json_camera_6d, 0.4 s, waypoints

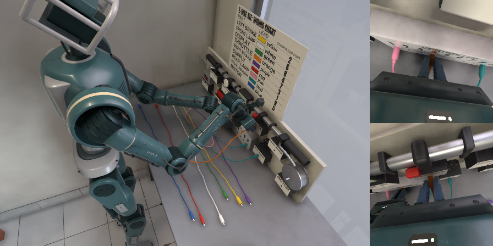R 281 18 1030, 52 45 73, 37 65 -66, 11. L 224 8 1234, 53 44 73, 36 66 -66, 11. Base. Camera 908, 0 -71 -70
{"right": {"position": [0.281, 0.018, 1.030], "rotation": [0.771, -0.612, -0.177, 0.366, 0.653, -0.664], "gripper": 0.011}, "left": {"position": [0.224, 0.008, 1.234], "rotation": [0.769, -0.609, -0.193, 0.358, 0.662, -0.658], "gripper": 0.011}, "base": [0.000, 0.000, 0.000]}

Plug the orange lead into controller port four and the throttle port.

{"right": {"position": [0.279, 0.018, 1.028], "rotation": [0.769, -0.615, -0.172, 0.374, 0.653, -0.659], "gripper": 0.025}, "left": {"position": [0.223, 0.007, 1.233], "rotation": [0.768, -0.612, -0.190, 0.358, 0.656, -0.664], "gripper": 0.025}, "base": [-0.001, 0.000, 0.000]}
